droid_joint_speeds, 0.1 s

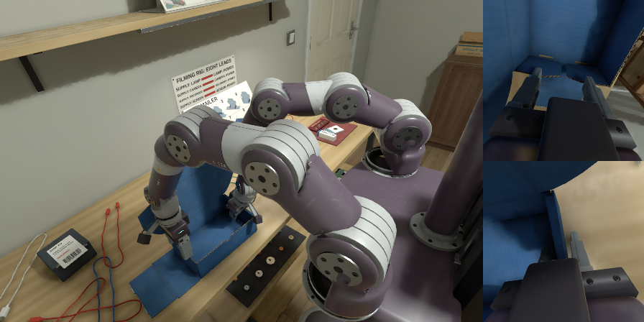R joints -27 61 18 93 60 -21 -23, 483 -51 23, 41 -14 -90, -21 -98 5, 25. L joints 0 47 32 69 0 33 -102, 513 192 87, 0 0 -100, -98 20 0, 71. Torso joints 791. Base. Camera 24 469 751, 50 -64 -58, -82 -56 -9

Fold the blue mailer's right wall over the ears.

[-0.06, 0.12, -0.20, 0.03, 0.46, -0.05, -0.47, 0.68, 0.00, 0.00, 0.00, 0.00, 0.00, 0.00, 0.00, 0.24, 0.000, 0.000, 0.000, 0.00]
